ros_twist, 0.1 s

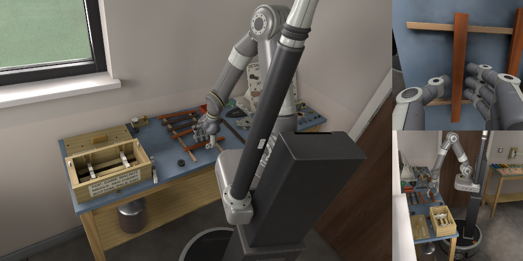R 407 157 27, 10 4 -99, 92 37 11, 29, tips 0 -27 176, 30 26 178, 0 26 178, -30 25 179. Base. Camera -500 416 866, 75 -17 -63, -13 -99 11

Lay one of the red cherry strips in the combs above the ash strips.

twist: {linear: {x: 0.000, y: 0.000, z: 0.000}, angular: {x: 0.00, y: 0.00, z: 0.00}}
gripper: {position: 0.021}
thumb: {thumb_x: 0.000, thumb_y: 0.030, thumb_z: 0.000}
index: {index_x: 0.000, index_y: -0.031, index_z: 0.000}
middle: {middle_x: 0.000, middle_y: -0.026, middle_z: 0.000}
ring: {ring_x: 0.000, ring_y: -0.031, ring_z: 0.000}
cmd_vel: {linear: {x: 0.000, y: 0.000}, angular: {z: 0.00}}
